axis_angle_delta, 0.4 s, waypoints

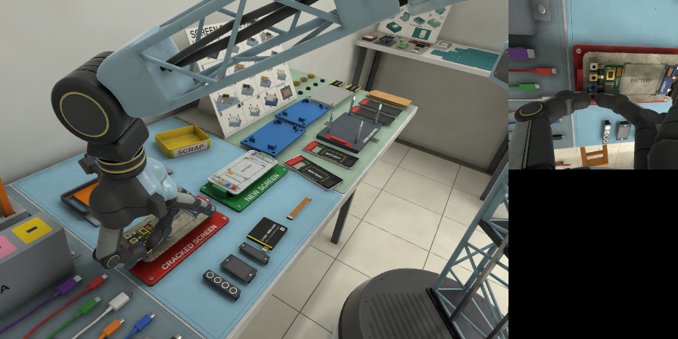R 845 145 841, -8 -9 -99, -64 -76 12, 5, tips 0 -16 159, 30 122 159, 0 13 161, -30 122 159. Camera 740 553 1285, -12 -82 -56, -99 8 10

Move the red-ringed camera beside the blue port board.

position: -0.1 -0.1 0.4; gripper: 0.2; thumb: 0.0 0.1 -0.1; index: 0.0 -0.2 0.2; middle: 0.0 -0.2 -0.1; ring: 0.0 -0.2 0.2
